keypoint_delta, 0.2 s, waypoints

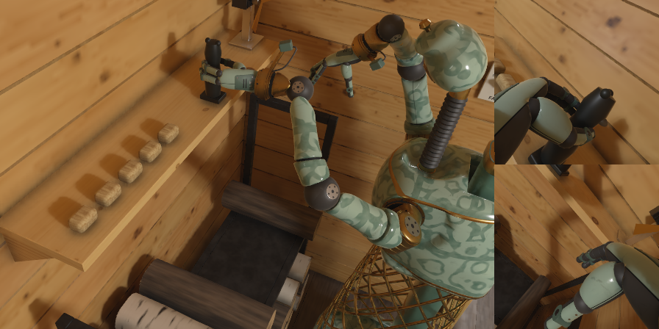R 245 582 957, 0 100 0, -91 0 41, 81, tips 13 -10 103, 18 89 104, 3 90 105. L -39 490 880, -56 9 82, 83 0 56, 26, tips 13 -20 104, 17 -58 105, 4 -58 105. Camera 1235, 4 66 75, 100 -7 0

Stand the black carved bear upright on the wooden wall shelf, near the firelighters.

R500500500500500500500500500 L500504500487500491512500508t501487497i500508498m500505498
